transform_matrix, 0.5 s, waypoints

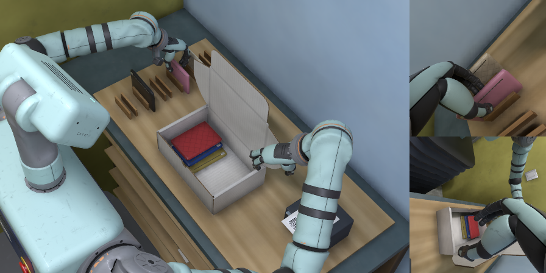R 447 -110 252, 20 19 -96, -62 78 3, 51, tips 13 8 105, 18 72 106, 3 71 105. L 537 400 82, 0 0 -100, -100 1 0, 26, tips 13 -19 104, 18 -58 105, 4 -58 105. Base. Camera -113 -625 1334, 36 49 -79, 81 -58 1
right matrix: -0.756 -0.624 0.197 0.447 -0.595 0.781 0.189 -0.110 -0.272 0.026 -0.962 0.252; gripper: 0.051; thumb: 0.013 0.008 0.105; index: 0.018 0.072 0.106; middle: 0.003 0.071 0.105
left matrix: -0.006 -1.000 -0.005 0.537 -1.000 0.006 -0.002 0.400 0.002 0.005 -1.000 0.082; gripper: 0.026; thumb: 0.013 -0.019 0.104; index: 0.018 -0.058 0.105; middle: 0.004 -0.058 0.105
base: 0.000 0.000 0.000

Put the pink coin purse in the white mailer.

right matrix: -0.757 -0.624 0.197 0.447 -0.595 0.781 0.189 -0.110 -0.272 0.026 -0.962 0.252; gripper: 0.052; thumb: 0.013 0.007 0.105; middle: 0.003 0.072 0.105
left matrix: -0.006 -1.000 -0.003 0.538 -1.000 0.006 -0.002 0.400 0.002 0.003 -1.000 0.074; gripper: 0.011; thumb: 0.013 -0.026 0.104; index: 0.018 -0.048 0.105; middle: 0.004 -0.049 0.105
